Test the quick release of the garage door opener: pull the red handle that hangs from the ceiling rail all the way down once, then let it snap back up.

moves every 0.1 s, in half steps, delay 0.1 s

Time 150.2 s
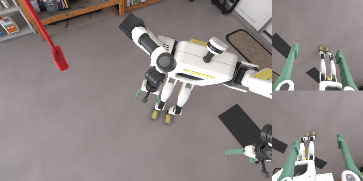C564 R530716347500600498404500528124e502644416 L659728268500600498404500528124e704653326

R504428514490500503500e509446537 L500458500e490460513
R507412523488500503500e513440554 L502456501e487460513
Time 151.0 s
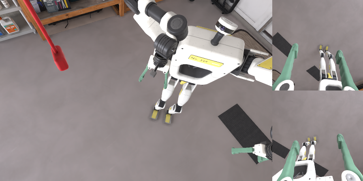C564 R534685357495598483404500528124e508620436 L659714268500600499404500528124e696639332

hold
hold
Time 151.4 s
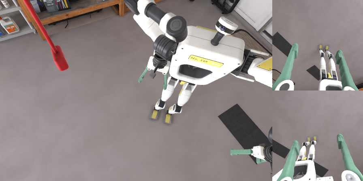C564 R533686356495598483404500528124e508620436 L659716267500600500404500528124e695640331

R493476499489502501500e505494527 L500498503
R483458489480504502500e511488550
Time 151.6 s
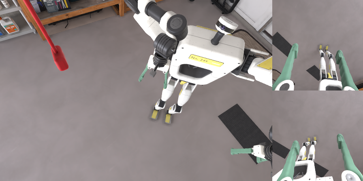C564 R533684357495598481404501528124e508620436 L659716268500600500404500528124e695640331

R474440482472506503500e515486568
R469424481465508505500e507496569
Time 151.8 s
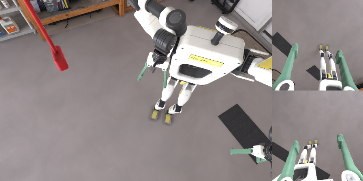C564 R531681355494597476405502530124e509619441 L659716267500600500404500528124e695640331

R466416481462508506500
R465418480462508506500
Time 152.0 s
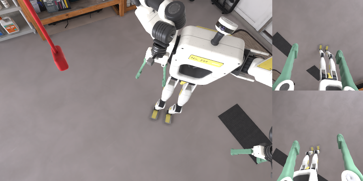C564 R528673353492593464405504532124e510618449 L659716267500600500404500528124e695640331

R465416477461508505500
R464420474461508505500
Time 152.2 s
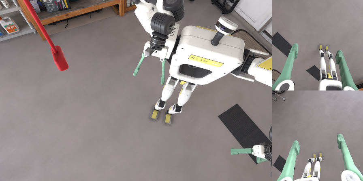C564 R524662350488585449406508535124e508619454 L659716268500600500404500528124e695640331

R464420474462510506500
R466418475462510506500
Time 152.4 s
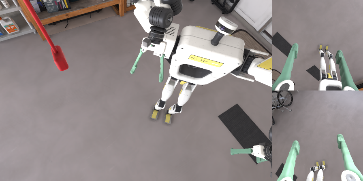C564 R520653347485577438407512536124e506621458 L659716267500600500404500528124e695640331

R469416475462508506500
R466418475462508506500
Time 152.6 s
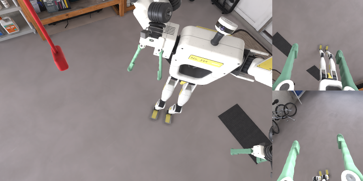C564 R516644345482567428408515537124e505622461 L659716267500600500404500528124e695640331

R463418473459508506500e476520511
R461420472461508505500e470522502
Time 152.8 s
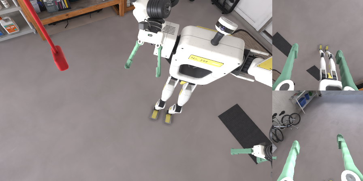C564 R512635342478556420409518538124e504624464 L659716268500600500404500528124e695640331

R462422470462508506500e476518501
R462422470462510506500e482514501
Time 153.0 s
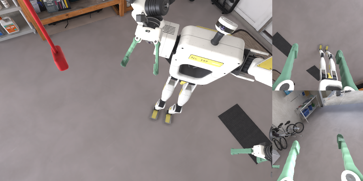C564 R508626339475544414410522538124e501626464 L659716268500600500404500528124e695640331

R467420471459508506500
R467420471459508506500
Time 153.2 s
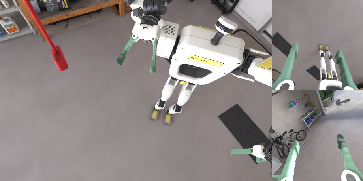C564 R504618335471531410411526537124e499627464 L659716267500600500404500528124e695640331

R464422469462508506500
R462422467462508506500
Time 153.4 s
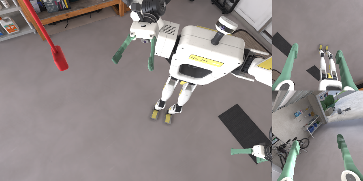C564 R500609332468517407411529536124e497629464 L659716268500600500404500528124e695640331

R460424466461508505500
R462424465461510505500
